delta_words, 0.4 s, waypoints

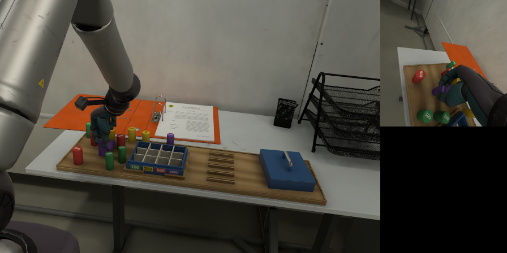R -223 467 811, 0 100 0, -63 0 78, 16, tips 15 31 125, 24 62 126, 6 62 126, -10 40 62, -21 39 56. Base. Camera 538, 4 44 90, 100 -8 0

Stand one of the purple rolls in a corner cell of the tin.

R right 61 up 58 near 15 tipaway 0 close 15t501515496i499493498m500492497r500500496l500501497 B500500500
